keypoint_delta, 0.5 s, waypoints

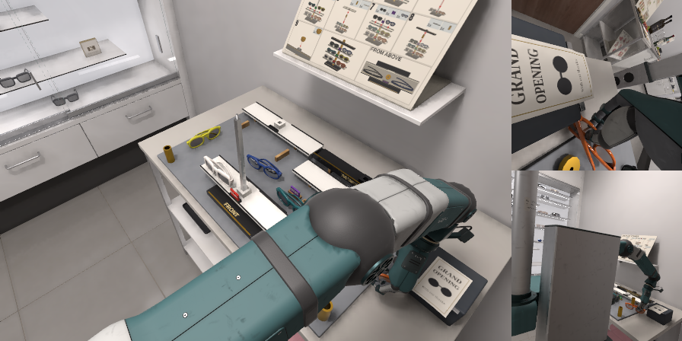R 265 664 303, -21 92 32, -42 22 -88, 4, tips 15 36 124, 21 54 125, 4 55 125. Base. Camera 712, -2 71 70, 100 3 0

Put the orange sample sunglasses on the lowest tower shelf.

R499480499498500497502498505t501506498i500494498m501496499 B500500500
